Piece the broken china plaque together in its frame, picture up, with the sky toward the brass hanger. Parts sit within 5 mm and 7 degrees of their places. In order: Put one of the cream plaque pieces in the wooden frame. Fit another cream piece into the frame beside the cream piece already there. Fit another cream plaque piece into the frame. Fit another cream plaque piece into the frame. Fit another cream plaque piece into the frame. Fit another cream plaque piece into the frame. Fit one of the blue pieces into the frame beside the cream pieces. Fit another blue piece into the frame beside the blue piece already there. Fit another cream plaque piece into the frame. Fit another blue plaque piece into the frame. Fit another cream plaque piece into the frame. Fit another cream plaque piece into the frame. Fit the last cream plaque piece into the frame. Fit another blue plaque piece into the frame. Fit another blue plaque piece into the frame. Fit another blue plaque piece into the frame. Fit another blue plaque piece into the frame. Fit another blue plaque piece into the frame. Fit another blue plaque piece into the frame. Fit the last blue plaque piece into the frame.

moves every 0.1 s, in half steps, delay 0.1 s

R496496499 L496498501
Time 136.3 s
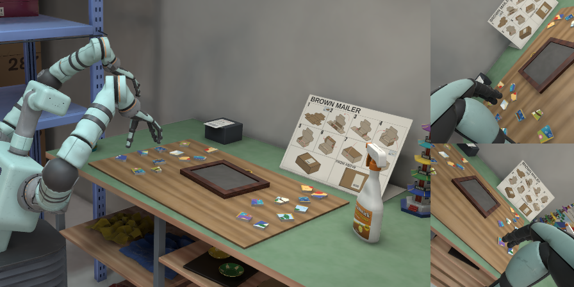C519 R456640668500600500578500563081t513490603i518589604m503590605e409643604 L428631770500600500422500437081t513510603i518411604m503410605e353624787

R496492499 L494492499
R494482499500500498500e488478498 L493480496500500498500e493480492
R491468496e477456493 L493466496e486462487
R489456494e477442491 L489454496e487452485
R493450496e482436496 L491450496e491452484
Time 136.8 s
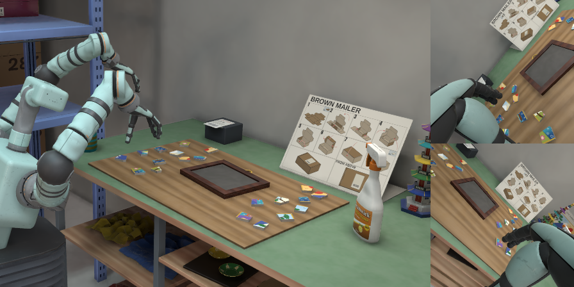C519 R455633667501600500578499563081t513490603i518589604m503590605e404634603 L427624770500600500422501437081t513510603i518411604m503410605e350616784

R496444499e486432499 L496444499e496452479
R498450502502500498500e493440496 L500452502e497456483
R500456502e495446495 L500456502502500498500e495458487
R498460502500500500500e497450495 L498460502e496460491
R496458501e499450496 L496460501e496462489
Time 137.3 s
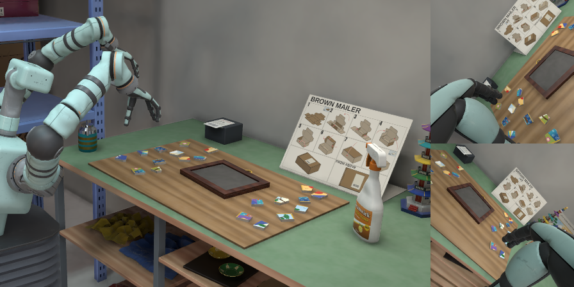C519 R455620666501600501578499563081t513490603i518589604m503590605e400618602 L427611769501600501422501437081t513510603i518411604m503410605e348603780

R496456501e499450496 L496458501e499462487
R498460502e499452496 L498460502e498464489
R500460502e499452496 L498462502e500464490
R498460502e501452496 L498462502e501466488
R498460502e499452496 L498460502498500500500e501464488
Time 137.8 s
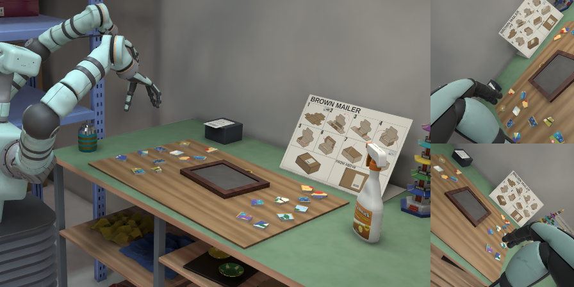C519 R455610667501600501578499563081t513490603i518589604m503590605e399606601 L427601769501600501422501437081t513510603i518411604m503410605e346594777

R498460502e498452498 L498460502e501464488
R498460502e500452498 L497462503500500500500e503466486
R498460502500500500500e500452500 L497462503e505468487
R500460502e500452502 L500462502500500500500e505470487
R502464502500500500500e500454500 L500466502e504472491
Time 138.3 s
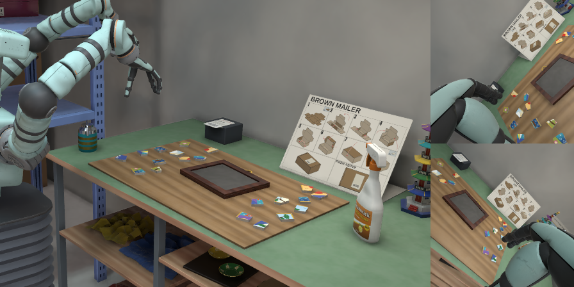C519 R455600667501600500578499563081t513490603i518589604m503590605e398593600 L428591770500600501422501437081t513510603i518411604m503410605e346584774

R500474502e503460495 L499476504e502474498
R497486503500500500500e503476497 L499488504500500500500e504488501
R498496502 L498498502
R500498502 L498500502
hold
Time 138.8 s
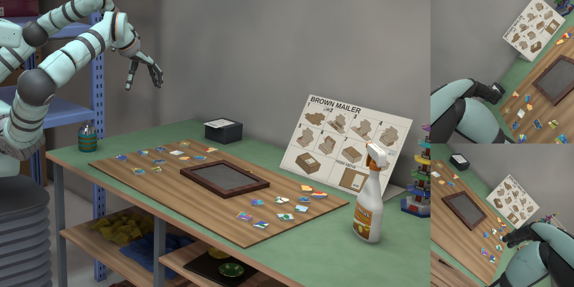C519 R456596668500600500578500563081t513490603i518589604m503590605e398585600 L428588770500600500422500437081t513510603i518411604m503410605e347579773

hold
hold
B501499498
B504498492
B509496484
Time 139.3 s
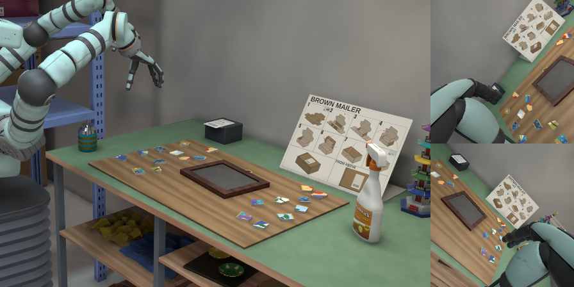C519 R456596667500600500578500562081t513490603i518589604m503590605e398585600 L429587770500600500422500438081t513510603i518411604m503410605e347579773

B513493475
B518491467
R502498498 B522489459
B525487452
B528484445
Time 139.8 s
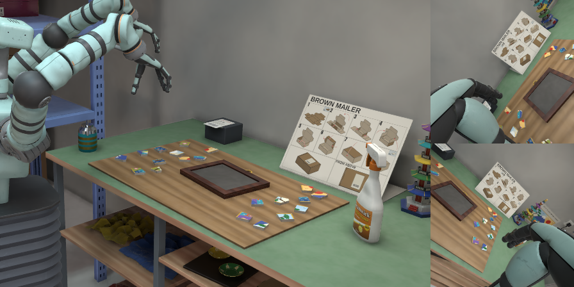C519 R463596653500600500585500552081t513490603i518589604m503590605e398585594 L449588759500600500415500448081t513510603i518411604m503410605e365579772

L495494497500500500500 B532482439
B535481433
B537480429
B539478425
B540477423
